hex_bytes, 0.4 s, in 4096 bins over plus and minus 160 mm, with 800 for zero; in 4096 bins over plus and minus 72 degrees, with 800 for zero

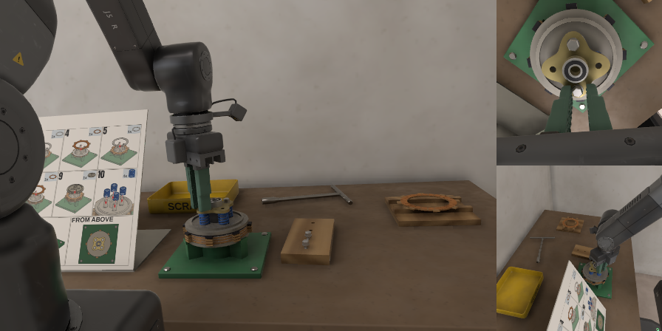R -97 200 660, 0 100 1, 59 1 -80, 15. Base. Camera 1128, -2 21 98, 100 8 0

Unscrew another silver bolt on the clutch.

80A7C47F5800800800DE37FF8007FF
